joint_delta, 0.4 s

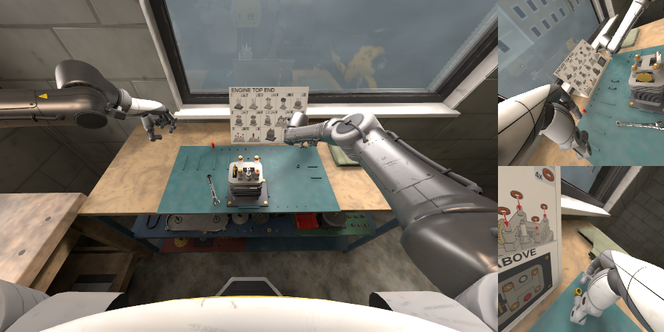R joints 77 25 -120 45 77 -63 126, 819 -323 19, 6 -2 -100, 29 -96 3, 12, tips 16 31 122, 18 71 124, 7 47 80, -11 44 71. L joints 85 90 -90 129 77 -40 31, 581 287 296, 0 0 -100, -81 58 0, 13, tips 16 -30 123, 18 -72 124, 7 -47 80, -11 -44 71. Torso joints 824. Base. Head 0 50. Camera 134 1 668, 64 0 -77, 0 -100 0

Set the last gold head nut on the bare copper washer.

R486485501469499506491500t500501500i500500500m500500500r500500500 L500500500500501500499499t500500500i500500500m500500500r500500500 B500500500
